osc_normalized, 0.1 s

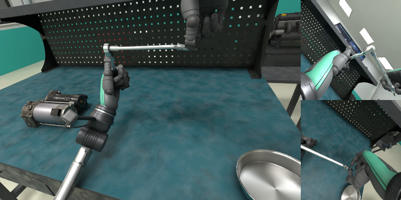R 573 63 1065, -17 5 -98, 99 1 -17, 4, tips 18 33 106, 19 61 107, 6 43 73, -10 41 63, -22 40 57. L 616 217 1015, 50 -76 42, -60 -65 -46, 0, tips 54 -100 78, 22 -40 58, 5 -39 51, -12 -38 48, -29 -43 52. Head 19 13. Camera 233 31 1155, 80 32 -51, 31 -95 -10

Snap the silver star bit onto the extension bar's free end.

[-0.001, 0.001, 0.000, 0.000, 0.000, 0.000, 0.98, 0.000, 0.015, 0.003, 0.000, -0.012, 0.003, 0.000, 0.000, 0.000, 0.000, -0.003, 0.006, 0.000, 0.000, 0.000, -0.003, 0.000, 0.000, 0.000, 0.000, 0.000, 1.00, 0.000, 0.000, 0.000, 0.000, 0.000, 0.000, 0.000, 0.000, 0.000, 0.000, 0.000, 0.000, 0.000, 0.000, 0.000, 0.000, 0.000]
